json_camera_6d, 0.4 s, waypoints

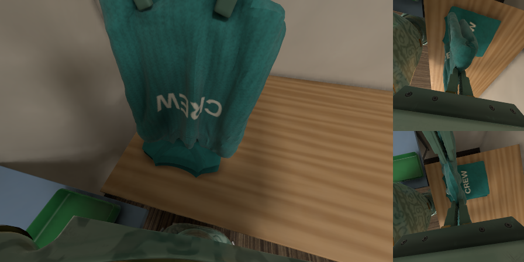R 37 -156 159, -28 42 86, 24 -84 48, 6. L -68 -177 173, 29 54 79, 24 -84 49, 5. Base. Head 9 54. Camera 447, 0 -58 -81
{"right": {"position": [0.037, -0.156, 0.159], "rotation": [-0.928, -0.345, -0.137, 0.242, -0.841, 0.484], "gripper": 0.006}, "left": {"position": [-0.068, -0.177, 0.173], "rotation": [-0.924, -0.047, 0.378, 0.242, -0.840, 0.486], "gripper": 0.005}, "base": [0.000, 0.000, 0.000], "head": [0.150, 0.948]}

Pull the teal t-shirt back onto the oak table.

{"right": {"position": [0.038, -0.156, 0.158], "rotation": [-0.928, -0.346, -0.138, 0.242, -0.842, 0.483], "gripper": 0.003}, "left": {"position": [-0.067, -0.177, 0.173], "rotation": [-0.925, -0.049, 0.377, 0.242, -0.840, 0.485], "gripper": 0.004}, "base": [-0.008, -0.078, -0.016], "head": [0.150, 0.947]}
